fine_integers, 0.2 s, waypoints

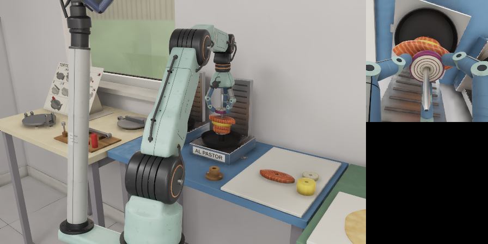R 548 57 190, 0 1 -100, 42 91 1, 51, tips 0 -33 146, 29 16 146, -29 16 146. Base. Camera -677 -420 580, 84 45 -32, 46 -89 -2
54809,5685,18987,6826,30641,162,5060,0,-3348,14625,2933,1609,14614,-2862,1634,14639,0,0,0

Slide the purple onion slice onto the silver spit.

54812,5685,17187,6822,30620,171,5028,0,-3448,14626,3033,1709,14614,-2962,1734,14639,2,13,0
